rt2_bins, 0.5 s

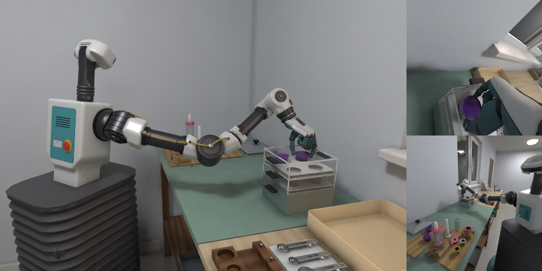R 399 -759 175, 1 1 -100, 2 -100 -1, 30, tips 15 16 124, 15 77 126, 6 45 63, -10 42 56, -22 42 51. Base. Camera -707 -992 521, 83 50 -25, 51 -86 -1

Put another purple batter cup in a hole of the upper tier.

0 128 128 127 128 128 128 165 127 118 129 127 138 129 128 128 128 128 128 128 128 128 128 128 128 128
